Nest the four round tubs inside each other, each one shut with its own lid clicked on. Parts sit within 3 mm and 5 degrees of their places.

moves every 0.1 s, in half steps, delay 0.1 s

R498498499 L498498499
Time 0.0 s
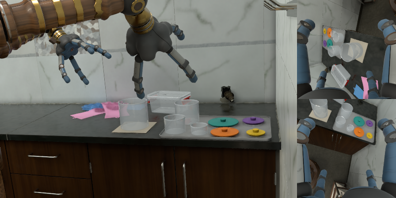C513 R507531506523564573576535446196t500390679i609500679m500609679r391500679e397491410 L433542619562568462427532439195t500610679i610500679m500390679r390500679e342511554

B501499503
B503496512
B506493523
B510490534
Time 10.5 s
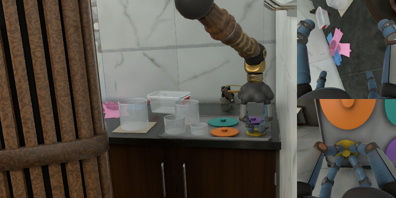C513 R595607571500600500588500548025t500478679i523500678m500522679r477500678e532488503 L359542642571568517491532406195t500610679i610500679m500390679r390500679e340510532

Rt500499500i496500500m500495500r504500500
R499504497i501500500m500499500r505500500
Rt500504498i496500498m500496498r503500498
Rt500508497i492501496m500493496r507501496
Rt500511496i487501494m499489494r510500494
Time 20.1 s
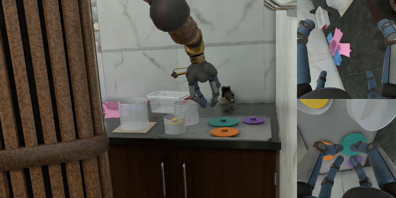C513 R558586604522596516584473546030t500475679i526500679m500525679r475500679e514495493 L359541642571568517491532406195t500610679i610500679m500390679r390500679e340511532

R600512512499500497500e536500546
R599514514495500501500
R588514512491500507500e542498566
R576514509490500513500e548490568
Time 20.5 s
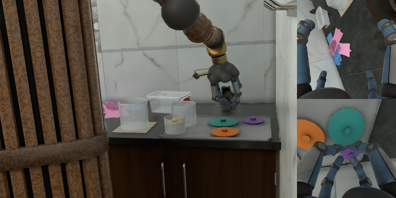C513 R581589607521597513585475547030t500475679i526500679m500525679r475500679e523495504 L359541642571568517491532406195t500610679i610500679m500390679r390500679e340511532

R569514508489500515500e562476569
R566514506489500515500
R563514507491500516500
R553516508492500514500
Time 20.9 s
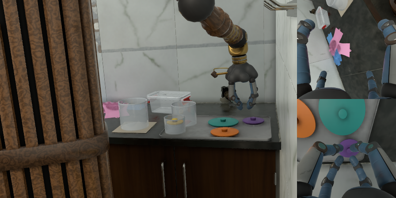C513 R596593609509600504587490549030t500475679i526500679m500525679r475500679e536490520 L360542642571568517491532406195t500610679i610500679m500390679r390500679e340510532

R541518505493500512500
R524512502495500509500
R509502501
hold
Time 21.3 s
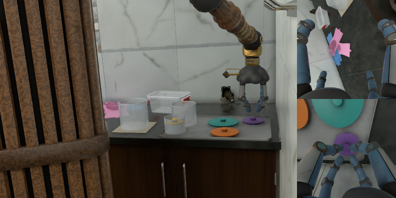C513 R604597610500600499587501549030t500475679i526500679m500525679r475500679e546483535 L360542642571568517491532406195t500610679i610500679m500390679r390500679e340510532

hold
hold
hold
R498512499
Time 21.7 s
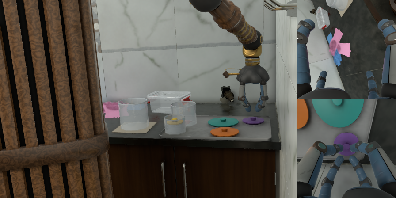C513 R604597610500600500587500549030t500475679i526500679m500525679r475500679e546483535 L359541642571568517491532406195t500610679i610500679m500390679r390500679e340510532

R498524499
R498534496
R498536496
R497530498
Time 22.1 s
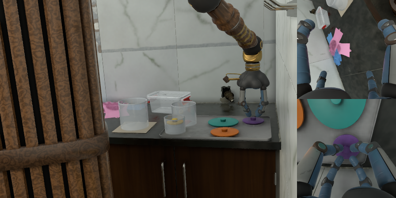C513 R604603610500600499587500549030t500475679i526500679m500525679r475500679e545483539 L359542642571568517491532406195t500610679i610500679m500390679r390500679e340510532

R498518499
R499508497
Rt500503500i497500500m500498500r503500500
Rt500505500i495500500m500495500r505500500
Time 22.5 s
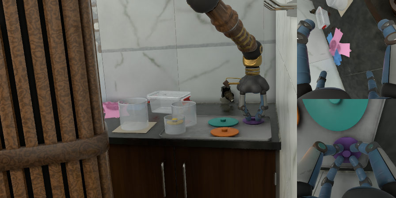C513 R604607610500600499587500549030t500476679i526500679m500525679r475500679e545483543 L359542642571568517491532406195t500610679i610500679m500390679r390500679e340510532

Rt500505500
Rt500506500i495500500m500495500r505500500
Rt500506500i495500500m500499500r506500500
Rt500506500i495500500m500501500r506500500
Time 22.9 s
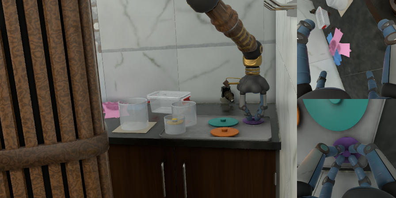C513 R604607610500600499587501549021t500480680i521500679m500521679r480500679e545483543 L359542642571568517491532406195t500610679i610500679m500390679r390500679e340510532

Rt500503498i496500498m500495498r504500498
Rt500505495i491500494m500490495r508500494
Rt500508494i487499492m500487494r513499492
Rr512500493
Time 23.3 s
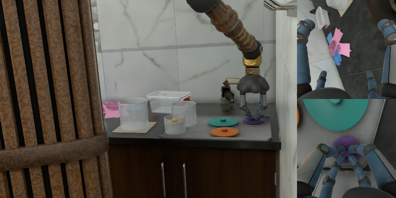C513 R604607610500600499587500549019t500481679i520500679m500520678r481500679e545483543 L359542642571568517491532406195t500610679i610500679m500390679r390500679e340510532

Ri489500494m500490495
hold
hold
R499486497
R499468497
